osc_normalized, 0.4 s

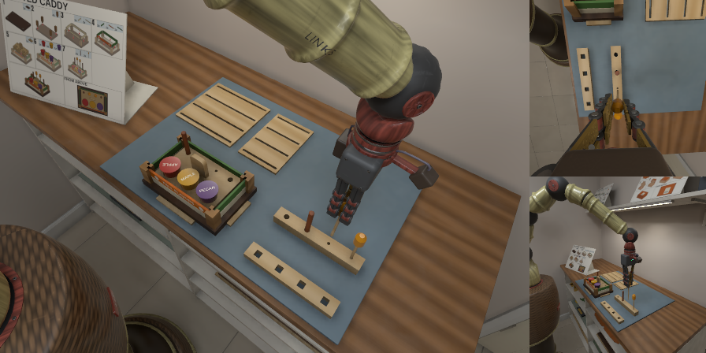R 654 -126 194, 2 3 -100, 91 41 3, 20. Base. Camera 358 -326 695, 32 52 -79, 87 -49 3

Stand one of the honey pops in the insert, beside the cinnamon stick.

[-0.126, 0.264, 0.287, 0.000, 0.000, 0.000, 0.82, 0.000, 0.000, 0.000]
